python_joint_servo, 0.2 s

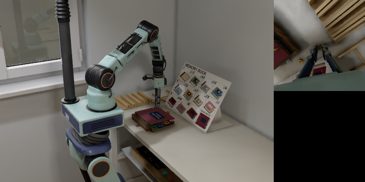R joints -15 58 23 84 -29 44 -109, 520 281 23, -1 -1 -100, 37 93 -1, 18. Torso joints 399. Base. Camera -582 -1499 954, 44 82 -37, 88 -48 -1
arm.servo_j([-0.261, 1.016, 0.398, 1.469, -0.498, 0.772, -1.907])
arm.gripper.move(0.018)
torso.move(0.399)
base.move(0.000, 0.000, 0.000)

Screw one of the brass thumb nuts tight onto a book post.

arm.servo_j([-0.252, 0.988, 0.410, 1.480, -0.493, 0.791, -1.918])
arm.gripper.move(0.000)
